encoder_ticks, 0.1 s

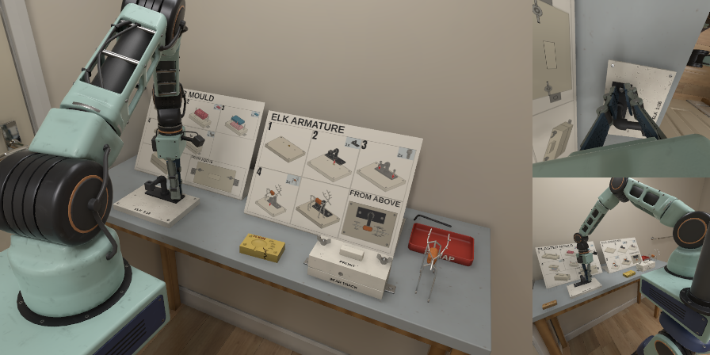R joints -15 55 21 84 -24 46 -74, 529 273 49, -1 0 -100, -88 -48 1, 16. Torso joints 417. Camera -207 -438 636, 77 43 -48, 50 -87 2
1882,2673,2291,3008,1770,2568,1210,16,417

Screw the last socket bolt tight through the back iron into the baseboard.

1925,2689,2360,3009,1690,2587,949,16,417
